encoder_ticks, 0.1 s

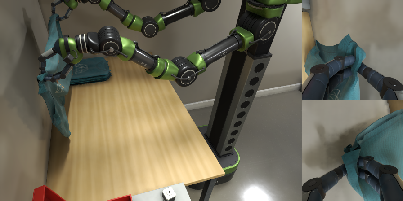R joints 5 62 67 -4 -41 -160, 937 -283 1330, 76 8 -64, -63 31 -71, 2, tips 0 -11 145, 12 8 147, -12 9 146. L joints 7 62 67 15 -40 158, 937 302 1328, 76 8 -64, 65 -17 75, 0, tips 0 12 146, 12 -4 146, -12 -5 146. Torso joints 639. Base. Camera 778 963 1716, -22 -74 -64, -96 28 1
2108,2755,2812,2002,1581,227,2,0,-11,145,12,8,147,-12,9,146,2125,2752,2810,2215,1590,3847,0,0,12,146,12,-4,146,-12,-5,146,639,0,0,2048

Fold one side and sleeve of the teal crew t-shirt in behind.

2108,2704,2878,1995,1561,227,0,0,21,124,12,-21,131,-12,-17,132,2126,2703,2874,2210,1567,3851,0,0,-22,123,12,22,130,-12,22,131,639,0,0,2048
